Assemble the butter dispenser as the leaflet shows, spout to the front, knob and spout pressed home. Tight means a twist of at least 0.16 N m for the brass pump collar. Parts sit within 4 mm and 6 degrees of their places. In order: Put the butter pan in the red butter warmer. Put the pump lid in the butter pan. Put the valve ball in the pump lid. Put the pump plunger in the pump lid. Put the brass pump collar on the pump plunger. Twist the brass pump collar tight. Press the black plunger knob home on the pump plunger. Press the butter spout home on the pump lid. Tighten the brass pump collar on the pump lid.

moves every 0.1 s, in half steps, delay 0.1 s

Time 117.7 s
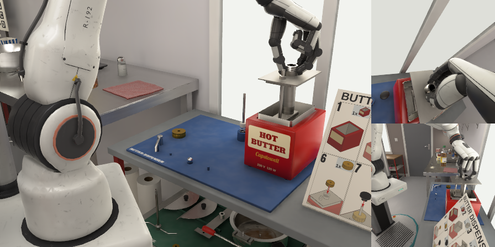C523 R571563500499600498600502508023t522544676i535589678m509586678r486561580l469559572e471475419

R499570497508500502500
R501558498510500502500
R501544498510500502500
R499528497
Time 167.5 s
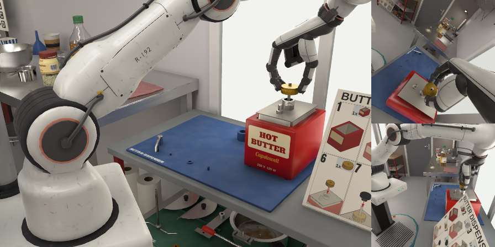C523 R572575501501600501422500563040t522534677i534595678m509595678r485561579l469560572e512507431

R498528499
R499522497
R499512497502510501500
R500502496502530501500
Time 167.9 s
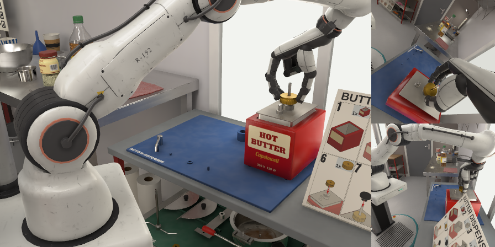C523 R571581501500600501423500564039t521534677i534595678m509595678r485561579l469560572e512508431

R500500496501550498500
R500500496501568498500
R500500496501578498500
R498500495501584498500
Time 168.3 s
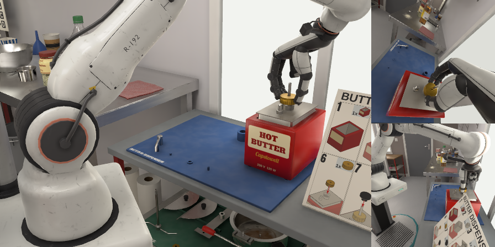C523 R571581501500600500448500586039t521534676i534595678m509595678r485561579l469560572e505497426

R498498495502586496500
R498498495502582496500t503517497m500494498
R498498495502568496500
R498498495502558496500
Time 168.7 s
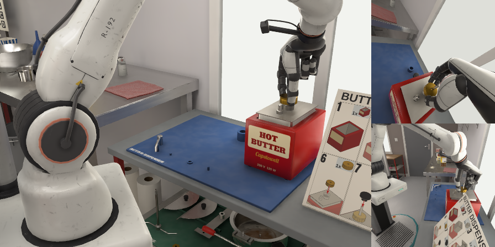C523 R571581501499600500515501599039t521535677i534595678m509596678r485561579l469560572e490483419

R496500494499554497500
R496500494499548497500
R497500497499542497500
R497500497499538497500
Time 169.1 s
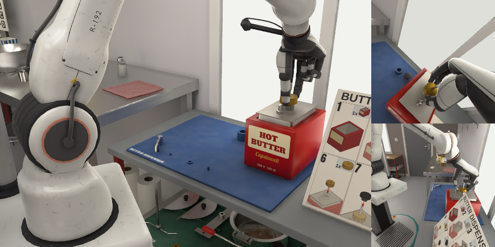C523 R571581501499600500552500586039t522535677i534595678m509596678r485561579l469560572e481477416

R497498497499536497500
R497500497498536499500
R497500497498536499500
R495500496498536499500
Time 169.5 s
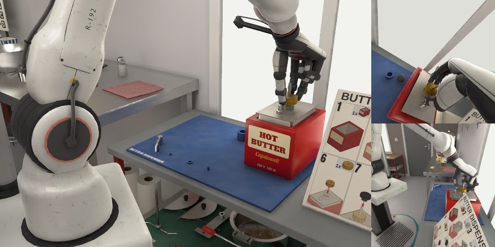C523 R571581501499600500574501568039t522535677i534595678m509596678r485561579l469560572e477476416

R495500496498538499500
R496498498496538498500
R496498498496538498500
R497500497498536499500
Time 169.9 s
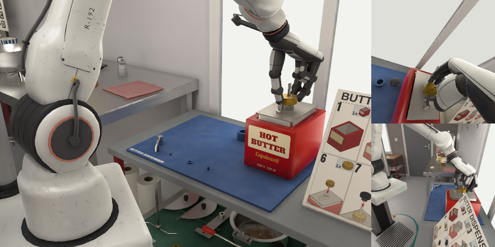C523 R571581500499600499590501544039t521535677i534595678m509596678r485561579l469560572e474475418

R497500497498544499500
R496498498498560499500
R496498498498572499500
R496498498496580498500
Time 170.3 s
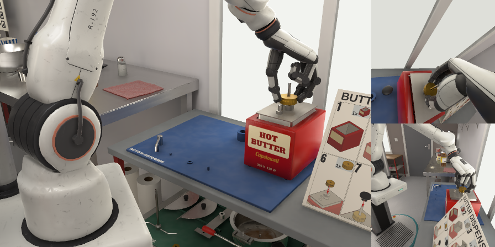C523 R571581500499600500600501507039t521535677i534595678m509596678r485561579l469560572e474476422

R496498498496586500500
R496498498497588501500
R496498498497586501500
R497498501497582501500
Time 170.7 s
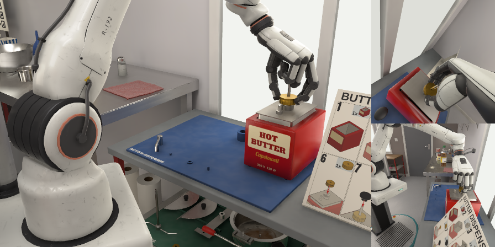C523 R571581500499600500584501445039t522535677i534595678m509596678r485561579l469560572e479484434

R497498501497580501500
R498498499497576503500
R498498499498572504500
R498498499499562502500
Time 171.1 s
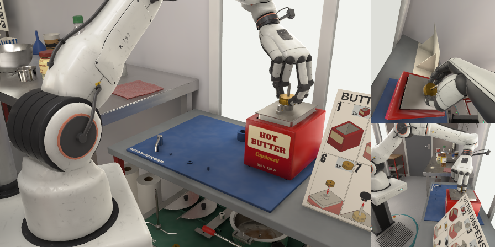C523 R571581501499600499545500411039t522535677i534595678m509596678r485561579l469560572e490499447

R496498498499550502500
R496498498499532502500
hold
R496498498
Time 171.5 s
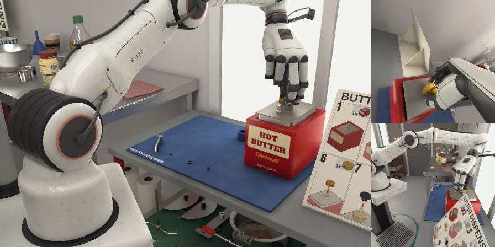C523 R571581501498600500508500400039t522536677i534595678m509597678r485561579l469560572e498514454

hold
Rt503513497i498491498
Rt501506499i499496499m500497499
R496498498500498500500t499500500i500501500m500501500
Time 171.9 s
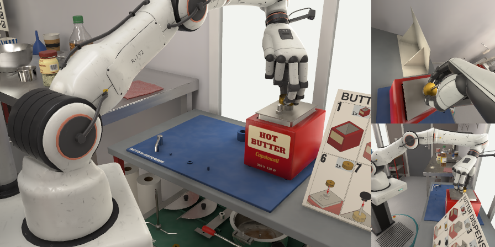C523 R571581501498600499509500400040t523535677i534596678m509596678r485561579l469560572e498515454

R496498498500494500500t499499500i500501500
R497498497500492500500t499498500i500501500m500502500
R499494497500480500500t500498500i500501500m500502500
R499486497502462501500t500496500i500504500m500504500r500500501l500500501
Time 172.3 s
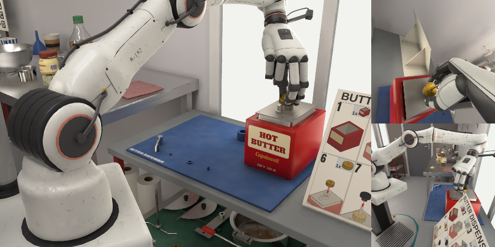C523 R571581501498600499512500401043t522533677i534598678m509598678r485561579l469560572e497513454

R498482495503444499500t500494500i500507500m500506500r500499502l500499502
R498482495501432498500t499496500i499506500r500497509l501497507
R496486498501424498500i499503500m500502500r500498506l502495507
R498490499501420498500l501498507
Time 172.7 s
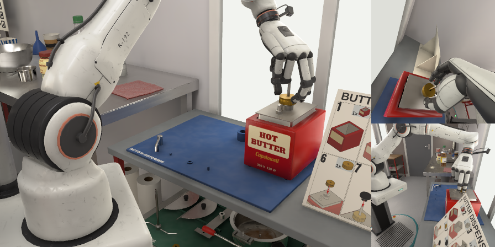C523 R571579501497600498556500417056t522528677i534605678m509605678r486558585l469557577e489498447

R500494496503418499500i500499500r501498505l500501504
R500494496503416499500l500501504
R498494495503414497500r500499504
R497494497503412497500r500501502
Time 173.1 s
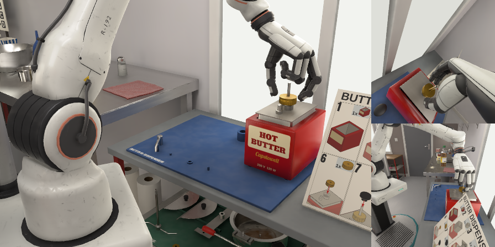C523 R571578501498600497594501466056t521528677i534605678m509605678r486556591l469556583e479484434

R497496497503420499500r500501502l501499501
R500496496503428499500r500501502
R500496496504436500500
R503494495504448500500
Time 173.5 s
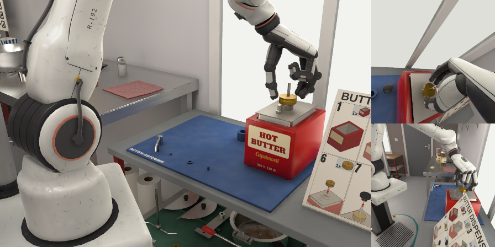C523 R571578501499600497597502524055t521528677i534604678m509605678r486557593l470555585e474476422

R503494495505458498500
R500496496503462499500
R500498496503462499500
R502498496502462501500
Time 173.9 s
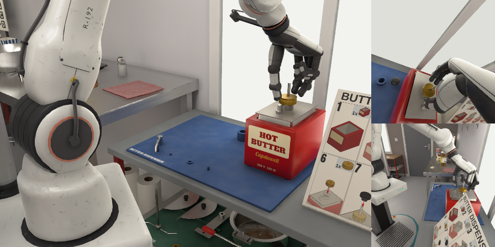C523 R571578501500600497586501551055t521528677i534604678m509605678r486557594l470555585e473475417

R503496495502462501500
R502496496502462501500
R499498497504462502500
R501498498504462502500
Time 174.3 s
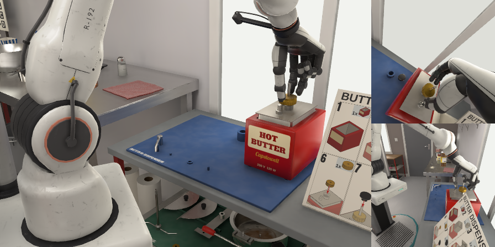C523 R571578500501600497567501574055t521528677i534604678m509605678r486557594l470555585e476475416

R502498496502462501500
R502496496502454501500
R499498497502446501500
R501498498502442501500
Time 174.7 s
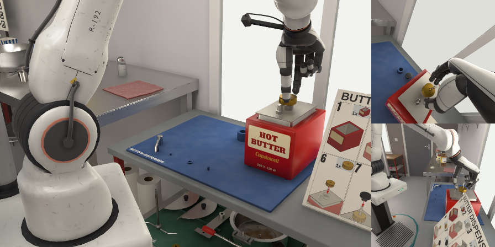C523 R571578501501600498541501591055t521528677i534604678m509605678r486557594l470555585e481477416

R501498498501438503500
R501498498501426503500
R502498496501418503500
R501502498500416504500
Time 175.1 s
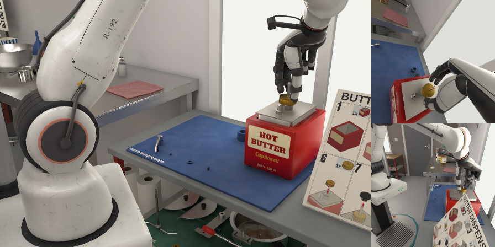C523 R571578501503600500485500599055t521528677i534604678m509605678r486557594l470555585e492484419

R499508497500416504500
R499514497500424504500
R499514497498438504500
R499512497498456504500
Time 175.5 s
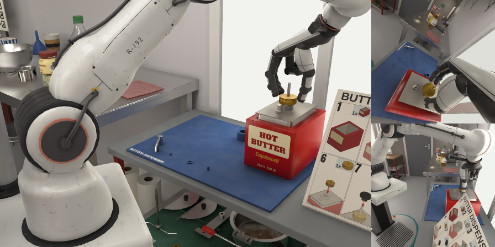C523 R571579501502600502432499574055t521528677i534604678m509605678r486557594l470555585e507499427

R498506499498478504500
hold
hold
hold
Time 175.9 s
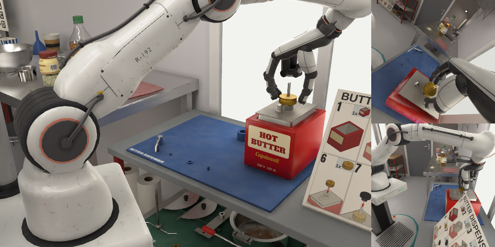C523 R571581501500600502422499563055t521528677i534604678m509605678r486557594l470555585e512507431

hold
Rt500503500i500498500m500498500
Rt500506500i500494500m500495500
Rt500506500m500495500
Rt500505500i500494500m500495500
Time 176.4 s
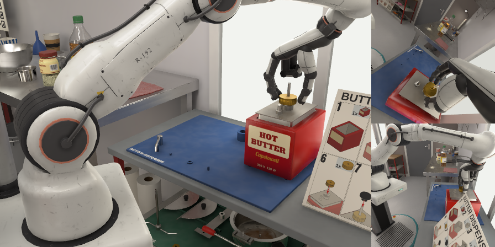C523 R571581501500600502422499563052t521529677i534603678m509603678r486557594l470555585e512508431

Rt500505500i500498500m500495500
Rt500500499i500499500m500495500
Rm500494500
Rt500507499i499495499m500498499r500500499l500500499
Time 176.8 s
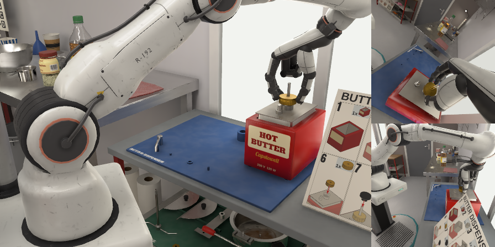C523 R571581501500600502422499563043t521534677i534599679m509596679r486557594l470555585e512508431

R500498496t501515497i499492498m500496497r500500496l500501497
Rt501521496i499490498m500493497l501501496
R499498497500502500500t501519496r500500496l501501496
R499498497500516500500i499489497m499492497r499500496l501501496
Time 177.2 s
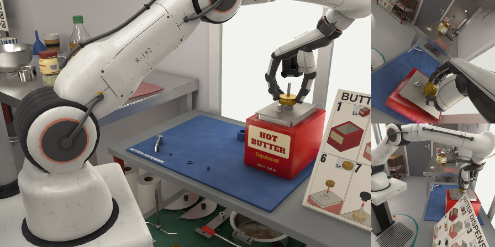C523 R571581501500600501423499563040t521536676i534598678m509596678r486557590l470556581e512508431

R499498497501536498500r499500496
R500498496501556498500t502517496m499491497r500501496l500501497
R500498496501572498500i498490498r500501496l500501497
R500498496501580498500
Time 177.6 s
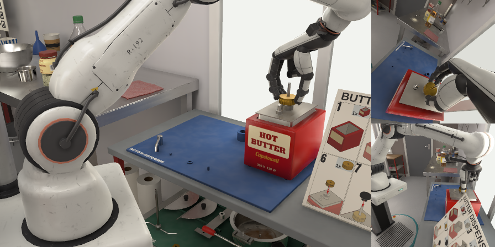C523 R571581501500600500441500580039t521536676i534598678m508596677r486557586l470557577e507499427

R500498496503586497500m500492498r500501496l500501497
R500498496503586497500
R498498495502576496500
R500498496500564496500r499502499l500501499
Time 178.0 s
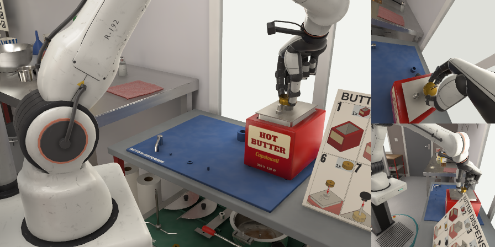C523 R571581501499600500506500600039t521536676i534598678m509596678r486559581l469559573e493484419

R500498496501558494500
R498498495500554496500
R497498497499546497500r500502499
R497498497499538497500
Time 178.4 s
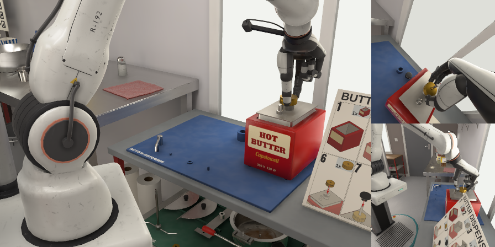C523 R571581500500600500548500588039t521536676i534598678m509596678r486560580l469560573e482478416

R497498497499536497500
R497498497499534497500
R497498497499534497500
R497498497500534500500
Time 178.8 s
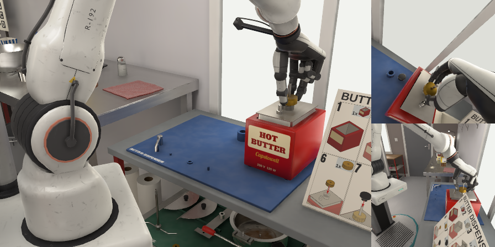C523 R571581500501600499567500574039t521536676i534598678m509596678r486561579l469560573e477476416

R496498498500534500500
R496498498498536499500
R496498498498538499500
R499498497498536499500
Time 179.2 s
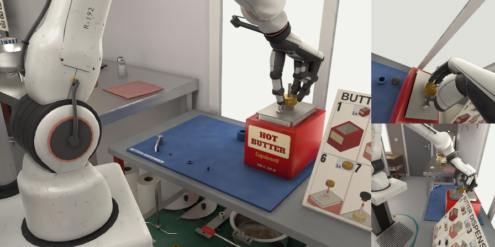C523 R571581500501600499584500554039t521537676i534598678m509596678r486561579l469560573e474475417

R497498497498536499500
R497498497498542499500
R499498497500556500500
R498498499500570500500
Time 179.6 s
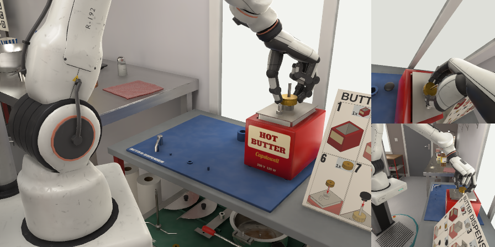C523 R571581500500600499598500522039t521536676i534598678m509596678r486561579l469560573e473476420

R498498499498578499500
R498498499496584498500
R498498499498586499500
R498498499497586501500
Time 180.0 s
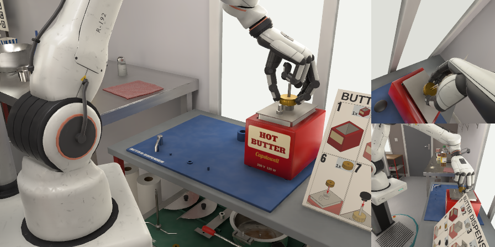C523 R571581500501600499596499471039t521536676i534597678m509596678r486561579l469560573e477481430

R498498499499584502500
R497500501499580502500
R497498501499574502500
R498498499498570504500
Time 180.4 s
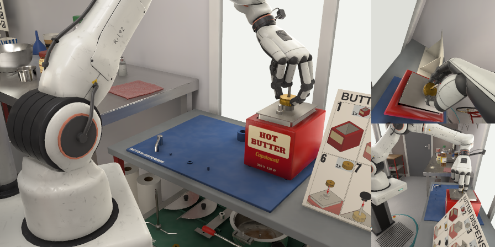C523 R571581500501600499554499416039t520536676i534597678m509596678r486561579l469560573e486494444

R498498499498564504500
R498498499501554503500t504518496
R496500500501536503500
R496500498501516503500
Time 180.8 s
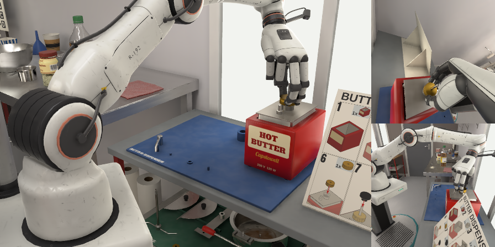C523 R571581501500600498515498401039t520536676i534597678m509596678r486561579l469560573e496511453

hold
hold
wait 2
R496500498
hold
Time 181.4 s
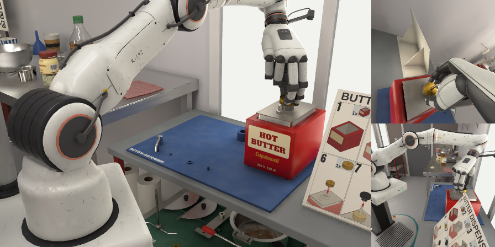C523 R571581501499600499508499400039t522536677i534598678m509596678r486561579l469560573e498515454

hold
R496500498502498501500t501512498i499493499m500494498
Rt500504499i500498499m500498499
R496500498500496500500t500499500i500501500m500501500
R498498499500490500500t500499500i500501500m500501500
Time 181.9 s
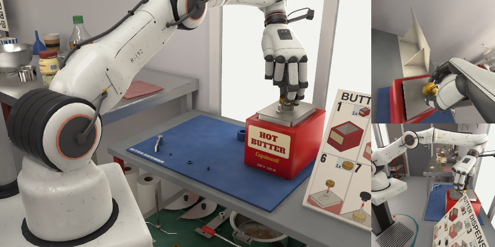C523 R571581501499600499510499400041t522535677i534599678m509596678r486561579l469560573e498514454

R499492497500474500500t500498500i500501500m500502500
R499486497500458500500t500497500i500501500m500502500
R497482497500442500500t500494500i500505500m500507500r500499502l500499502
R497484497501430498500r500496505l501497504
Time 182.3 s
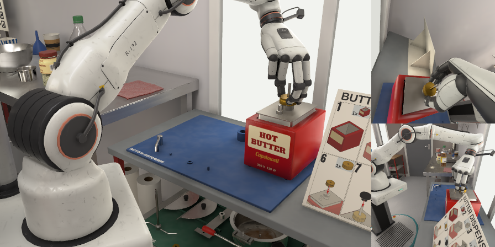C523 R571581501498600498528499404045t522533677i534600678m509599678r486561579l469560573e494507452

R497486497501422498500t499497500r500497509l501497508
R499488497501420498500r500500506l501499505
R499492497503418499500r500499504l500500504
R500496496503414499500i500499500r500500503l500500502
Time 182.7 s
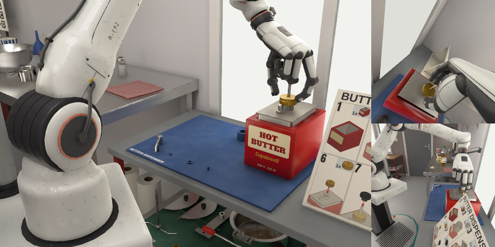C523 R571579501499600497580499440055t521529677i534605679m509605678r486559588l469557580e483489440

R498496495503412499500l500500502
R498494495503416499500r500500503l501500502
R500494496503424497500r500500503
R499496497503428499500r500499502l501499502
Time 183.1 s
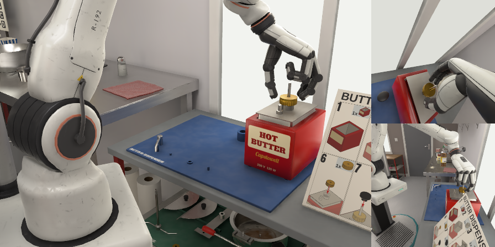C523 R571579500500600497600500500055t521528677i534604678m509605678r486558592l469557583e475478426

R500496496503436499500r500499502
R503494495504452500500
R503494495504462500500
R502496496503464499500
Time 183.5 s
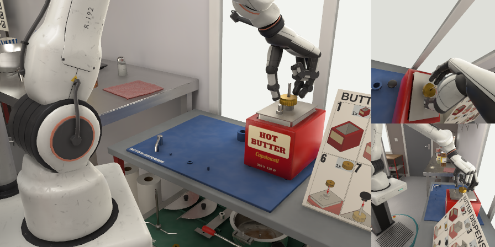C523 R571579501501600498591500542055t521528677i534604678m509605678r486557594l470556584e473475418

R502496496503464499500
R502496496502464501500
R502496496502464501500
R502496496502464501500
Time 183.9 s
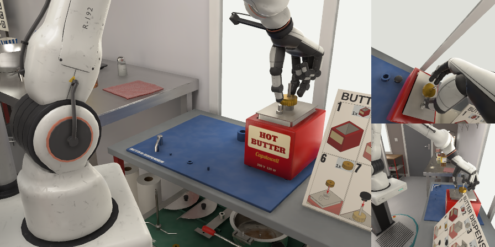C523 R571579501501600498578500563055t521528677i534604678m509605678r486557594l470556584e474475416

R502496496502462501500
R502496496502462501500
R501498498502462501500
R501498498502460501500
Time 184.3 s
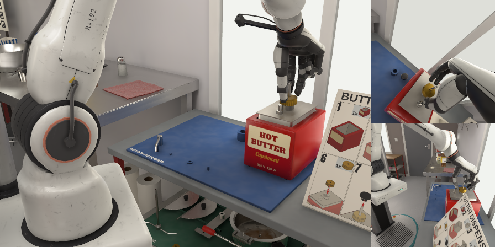C523 R571579501502600498554500584055t521528677i534604678m509605678r486557594l470556584e477476415

R501496498504450502500
R502496496503444503500
R502498496501440503500
R501498498501430503500
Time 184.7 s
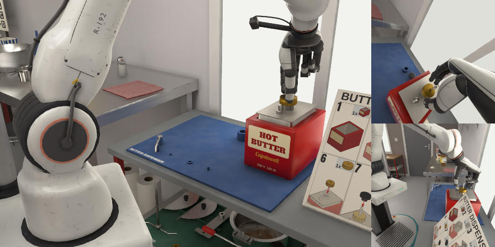C523 R571578501502600500524500597055t521528677i534604678m509605678r486557594l470556584e484479417

R501498498501418503500
R501502498501416503500
R501506498499416502500
R501510498498418504500
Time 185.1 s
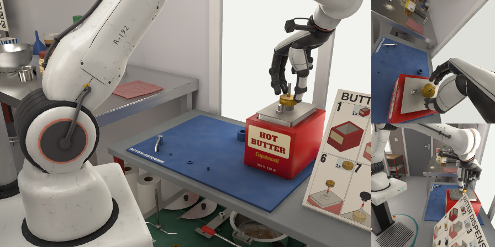C523 R571579501503600502459500591055t521528677i534604678m509605678r486557594l470556584e498489422

R499514497498434504500
R499514497498450504500
R499506497498474504500
R499502497497492503500
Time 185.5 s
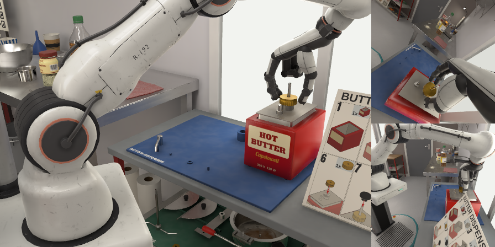C523 R572581501501600503423499564055t521528677i534604678m509605678r486557594l470556584e510505430

hold
hold
hold
hold
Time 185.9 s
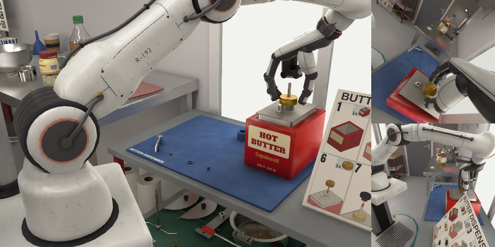C523 R572581501500600501422499563055t521528677i534604678m509605678r486557594l470556584e512508431

hold
R501496498
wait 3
Rt500505500i500493500m500494500
hold
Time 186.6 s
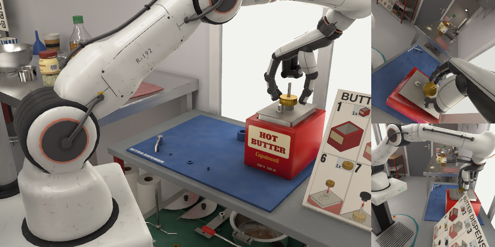C523 R572581501500600501423499563055t521528677i534604678m509605678r486557594l470556584e512508431

Rt500505500i499493500m500494500
Rt500504500i499498500m500494500
Rt500504500i500499499m500494500
Rt500499500i500499499m500498500
